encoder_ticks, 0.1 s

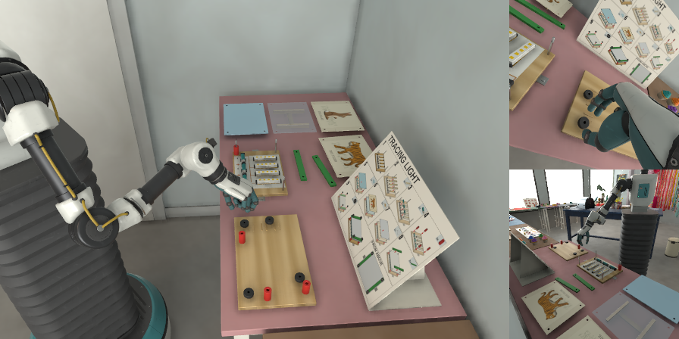R joints -4 35 108 5 -79 58, 408 -456 84, 1 1 -100, 68 -73 0, 31, tips 15 24 124, 24 70 126, 7 70 125, -10 40 66, -22 39 59. Torso joints 448. Base. Camera -157 -1098 906, 55 56 -62, 72 -69 1
1999,2447,3276,2101,1145,2706,31,15,24,124,24,70,126,7,70,125,-10,40,66,-22,39,59,448,0,0,2048

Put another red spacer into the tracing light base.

1907,2563,3285,2157,1182,2837,31,15,23,124,24,70,126,7,70,125,-10,40,66,-21,39,59,448,0,0,2048
